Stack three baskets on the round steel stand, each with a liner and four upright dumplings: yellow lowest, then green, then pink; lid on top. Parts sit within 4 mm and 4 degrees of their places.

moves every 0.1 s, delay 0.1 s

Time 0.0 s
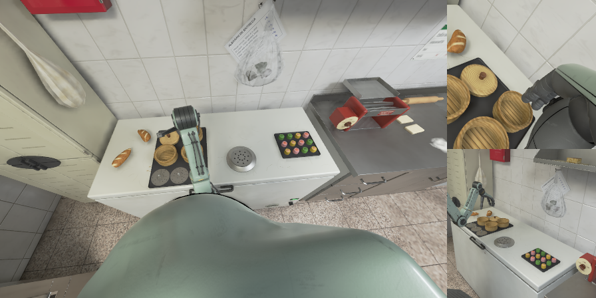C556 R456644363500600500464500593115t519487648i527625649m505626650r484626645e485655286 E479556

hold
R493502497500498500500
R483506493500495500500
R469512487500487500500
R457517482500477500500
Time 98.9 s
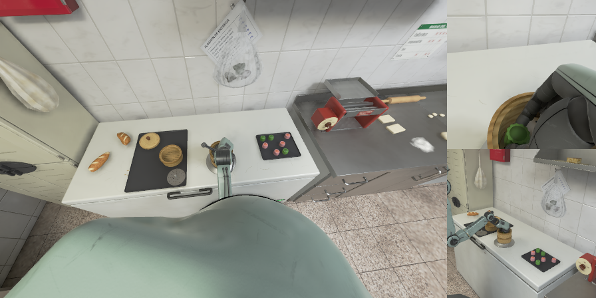C556 R493685371461588526555500584013t520534648i521579650m508553582r486550573e507666248 E526556

Rt500501500i500499500
Rt500499500i500501500
hold
Rt500499500i500501500
Rt500499500i500501500
Rt500497500i499503500
Rt500496500i499504500
hold
Rm500500503r500499503
R500499500t500499500i500501500r500499505
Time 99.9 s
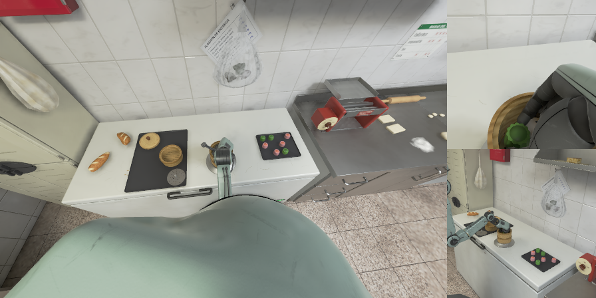C556 R493685371461588526555500584020t520529648i520584650m508553582r486550573e507666248 E526556

R500494500t500499500r500499506
R500486500m500500503
R501474501500499500500
R504465502499498499500m500500503r500500501
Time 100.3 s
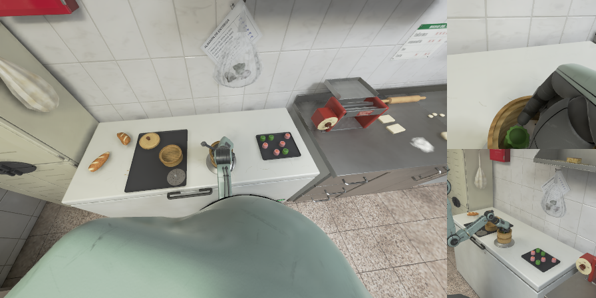C556 R493682371461588526555500584022t520528648i520585650m508552585r487548579e507666249 E526556

R515467507498494496500m500500503
R528475513496489493500
R538488519495483490500
R545498522494478487500
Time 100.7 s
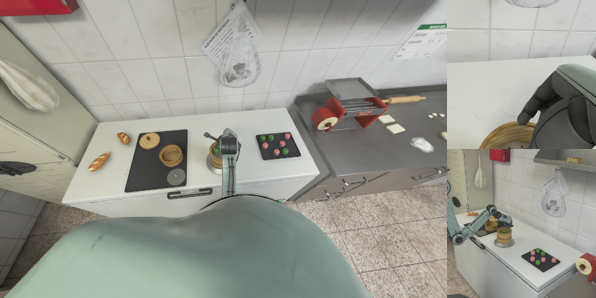C556 R500669374464591520547500588022t520528648i520585650m508552589r487548579e508664261 E526556

R547505522495476485500
R547510521497476484500
R546512521499476484500
R546512520500475484500
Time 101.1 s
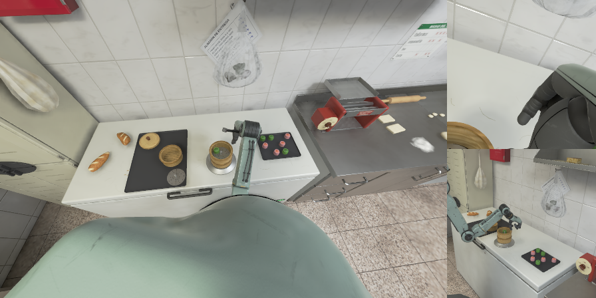C556 R520671382481598502513500599022t520528648i520585650m508552589r487548579e516659278 E526556

R547513520502475483500
R547514519504476483500
R546514519505476484500
R545513518506476485500
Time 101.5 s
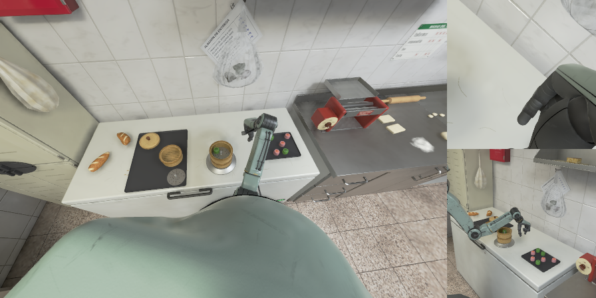C556 R542677391505600501475500597022t520528648i520585650m508552589r487548579e525653288 E526556

R545513517507477485500
R543513515509478486500
R541513514510478488500
R541512514509480490500
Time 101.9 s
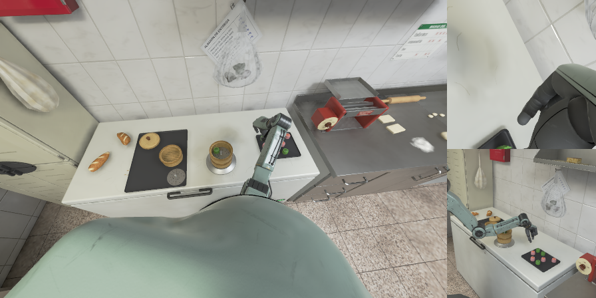C556 R563683400523596516443500582022t520528648i520585650m508552589r487548580e534647294 E526556

R540513514508484491500
R538514514507487493500
R530515511505491496500
R519515507
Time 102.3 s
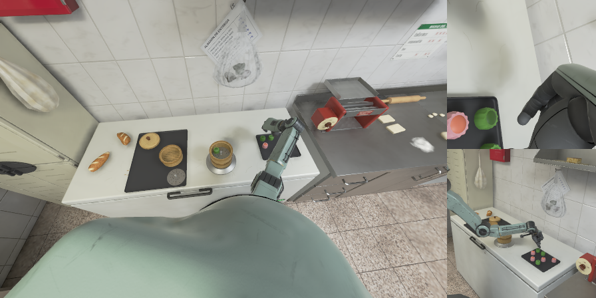C556 R581688407529590534423500564022t520528648i520585650m508552589r487548580e545639299 E526556

R509511503
R502504501
hold
hold
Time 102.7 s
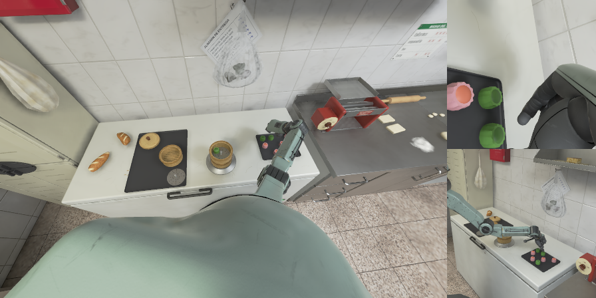C556 R587693409529588537421500562022t520528648i520585650m508552589r487548580e549635302 E526556

R498512504t500498500i500501500
R498524507i499502500
R499527506t500498500
R500523504
